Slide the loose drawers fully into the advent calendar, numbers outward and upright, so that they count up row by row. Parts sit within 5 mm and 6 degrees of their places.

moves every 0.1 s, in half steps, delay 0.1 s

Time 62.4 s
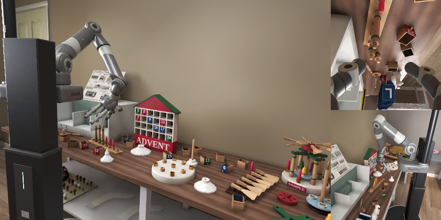C509 R392575594453587515465497406063t500455676i530625657m500542678r470625656e371434605

R458506505497474499500e452504510
R473504502499484498500e466504507
R490502499500494500500
R499500498
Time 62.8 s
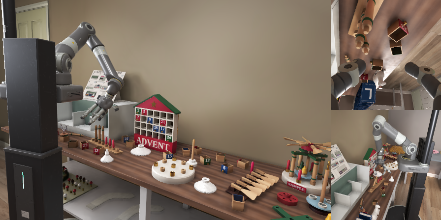C509 R385576594452588508478497403063t500455676i530625657m500542678r470625656e364435606

R502500499500500500500
hold
hold
R489500502500494500500
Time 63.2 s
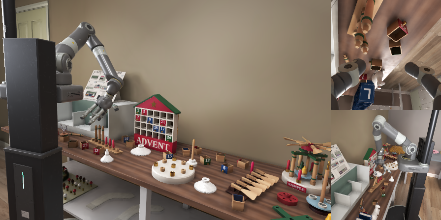C509 R385576594452588508478497403063t500455676i530625657m500542678r470625656e363435606

R473502502499484498500
R455506504498474497500
R444508504498468497500
R440510506498464497500
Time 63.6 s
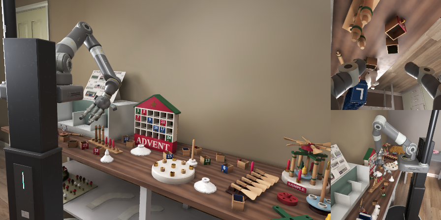C509 R378577595453588500492496400063t500455676i530625657m500542678r470625656e354434606

R440510506500462496500e424504495
R439512504500462496500
R438512505500462496500
R438512505500462496500
